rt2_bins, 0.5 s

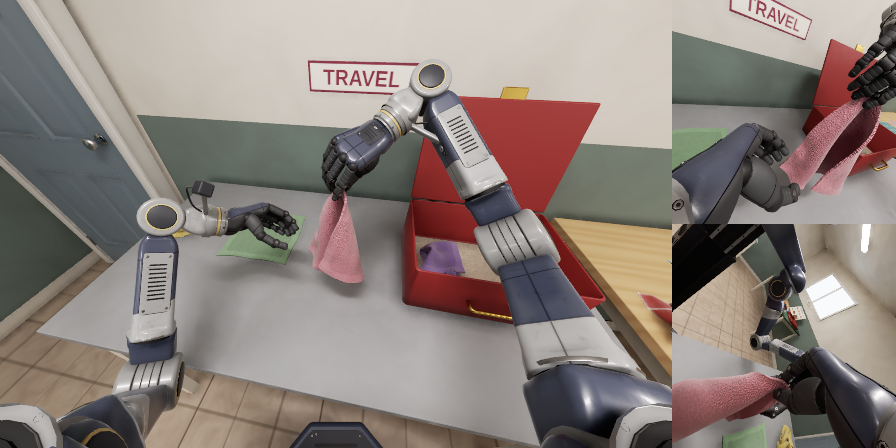R 491 -3 1157, 7 46 -88, -74 62 26, 0, tips 19 44 124, 22 56 127, 4 45 125, -13 47 122, -28 49 109. L 487 113 1035, -20 -78 -60, -97 25 0, 41, tips 15 -19 124, 21 -75 125, 4 -74 125, -13 -75 121, -27 -78 110. Base. Head 0 42. Camera 118 1 1407, 74 0 -67, 0 -100 0

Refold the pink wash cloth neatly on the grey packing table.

0 128 128 128 128 128 128 255 128 128 128 128 128 128 128 128 128 128 128 128 128 128 128 104 111 115 108 132 162 192 129 122 127 128 130 128 128 129 128 128 128 128 128 129 128 128 128 128 128 128
